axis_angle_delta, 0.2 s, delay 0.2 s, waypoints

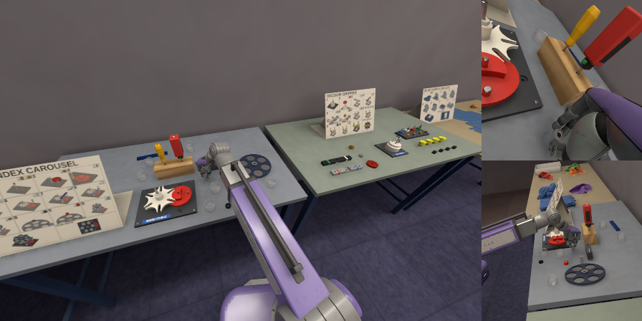R 608 302 45, 0 -1 -100, 67 74 0, 12, tips 15 32 122, 23 59 122, 6 59 122, -8 30 73, -18 31 65. Base. Camera 39 165 644, 74 -6 -67, -8 -100 0

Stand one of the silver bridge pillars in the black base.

position: -0.9 3.4 3.5; rotation: -0.21 0.17 0.96 11.0; gripper: 0.0; thumb: 0.1 1.0 -0.3; index: -0.1 -0.5 -0.1; middle: 0.0 -0.4 -0.1; ring: 0.0 -0.1 -0.5; little: 0.2 0.0 -0.5
base: 0.0 0.0 0.0
